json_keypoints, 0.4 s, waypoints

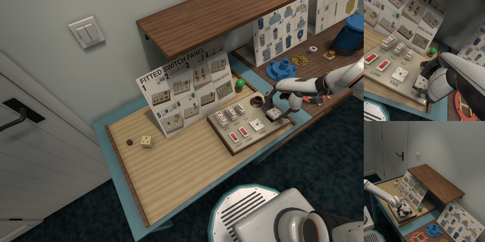R 452 -204 91, -10 12 -99, 99 0 -10, 42, tips 21 35 176, 34 98 178, 9 98 178, -14 61 79, -31 59 72. Base. Camera 261 285 701, 49 -17 -85, -46 -89 -9
{"arm": {"points": [464.5, -219.1, 209.1, 421.4, -204.6, 93.8, 482.8, -204.4, 87.4], "thumb": [20.8, 35.2, 176.3], "index": [33.8, 97.9, 178.1], "middle": [9.5, 98.4, 177.9], "ring": [-14.1, 61.4, 79.3], "little": [-31.4, 59.3, 72.3]}, "base": [0.0, 0.0, 0.000]}

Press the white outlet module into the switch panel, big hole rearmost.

{"arm": {"points": [464.6, -217.7, 203.8, 429.1, -202.2, 87.8, 475.9, -202.4, 83.0], "thumb": [23.5, 68.0, 166.3], "index": [31.7, 80.2, 173.0], "middle": [8.6, 82.0, 172.6], "ring": [-14.3, 61.8, 79.0], "little": [-30.4, 59.3, 72.9]}}
